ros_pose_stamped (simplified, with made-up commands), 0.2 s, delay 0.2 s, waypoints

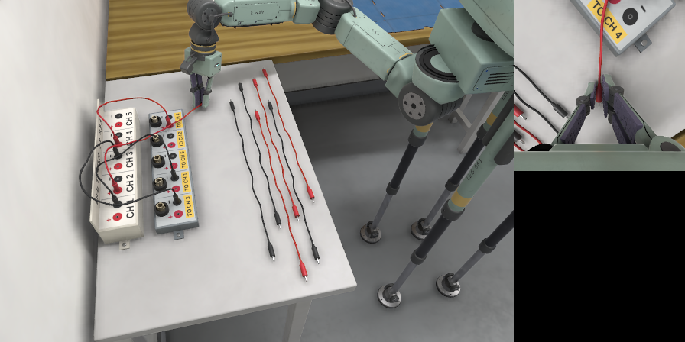R 785 -178 27, 14 19 -97, 80 -60 0, 10. Base. Camera 728 667 772, -7 -61 -79, -99 12 0
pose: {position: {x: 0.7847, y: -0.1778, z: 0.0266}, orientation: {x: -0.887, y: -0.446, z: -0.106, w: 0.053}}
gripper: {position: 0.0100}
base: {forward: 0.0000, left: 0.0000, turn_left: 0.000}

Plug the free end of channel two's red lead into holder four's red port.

pose: {position: {x: 0.7771, y: -0.1568, z: 0.0666}, orientation: {x: -0.909, y: -0.378, z: -0.163, w: 0.069}}
gripper: {position: 0.0074}
base: {forward: -0.0005, left: 0.0000, turn_left: 0.000}
